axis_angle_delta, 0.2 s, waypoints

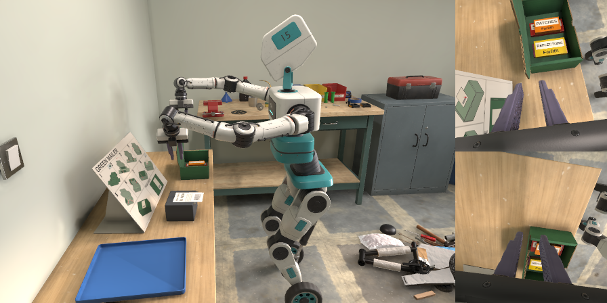R 618 -172 176, 0 24 -97, -100 -1 0, 31. L 612 195 158, 1 -50 -87, -100 -1 0, 30. Base. Camera 419 1564 698, -3 -93 -36, -100 4 -3

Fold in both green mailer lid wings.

right position: -0.3 3.3 -0.8; rotation: 0.07 -0.47 0.88 0.5; gripper: 2.8
left position: -0.2 -2.9 -0.9; rotation: 0.74 -0.29 0.61 0.2; gripper: 2.6
base: 0.0 0.0 0.0
